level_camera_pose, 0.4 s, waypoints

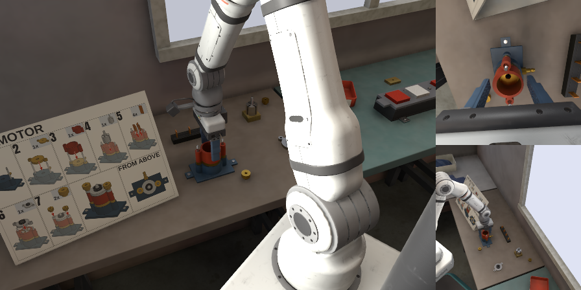R -36 616 712, 0 100 0, -37 0 93, 66. Camera 698, -2 65 76, 100 3 0
R491654428500600500463500593066

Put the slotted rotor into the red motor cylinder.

R493645433500600500472500596066
